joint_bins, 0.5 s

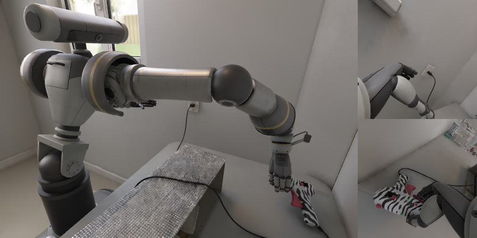R joints 41 99 -55 77 -89 71 -16, 370 -711 81, 32 -16 -93, -95 -9 -30, 37, tips 13 13 105, 17 63 105, 3 62 105, -10 74 103, -23 59 92. L joints 61 53 -64 121 27 -3 106, 560 4 198, -10 -98 -19, -98 12 -12, 81, tips 13 10 103, 18 -89 104, 3 -89 105, -11 -90 102, -24 -88 86. Torso joints 170. Camera -242 -615 516, 82 43 -38, 47 -88 1

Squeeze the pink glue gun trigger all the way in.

155 170 96 155 207 100 56 70 128 133 126 128 126 127 128 127 128 128 123 127 128 128 128 152 69 103 123 135 72 132 255 128 128 128 128 128 128 128 128 128 128 128 128 128 128 128 129
